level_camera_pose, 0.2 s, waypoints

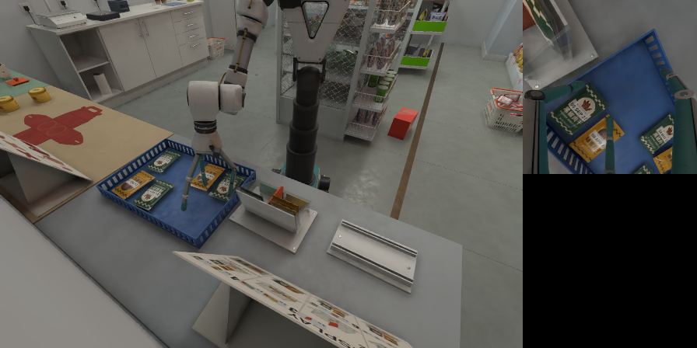R -178 553 533, -8 98 -18, -100 -8 2, 132, tips 0 -63 199, 95 55 195, -38 22 199. Base. Camera 617, -2 68 74, 100 3 0
R456638383492598482400492502132t500500500i500500500m500500500 B500500500

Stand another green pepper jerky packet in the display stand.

R455643383494599487400494502132
